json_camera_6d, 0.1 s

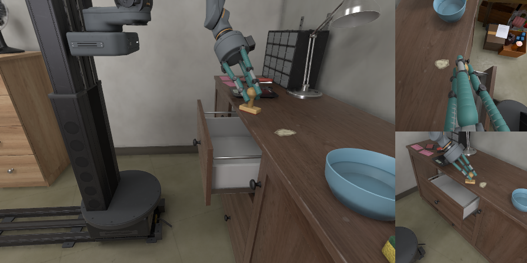R 167 -111 608, 35 90 -25, -58 0 -81, 29. Base. Camera 1090, 1 -90 -44
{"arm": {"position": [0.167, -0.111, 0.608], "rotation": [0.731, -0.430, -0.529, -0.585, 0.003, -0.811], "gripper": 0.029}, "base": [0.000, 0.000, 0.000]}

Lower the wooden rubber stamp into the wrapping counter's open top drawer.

{"arm": {"position": [0.141, -0.121, 0.639], "rotation": [0.678, -0.380, -0.629, -0.695, -0.053, -0.717], "gripper": 0.017}, "base": [0.000, 0.000, 0.000]}
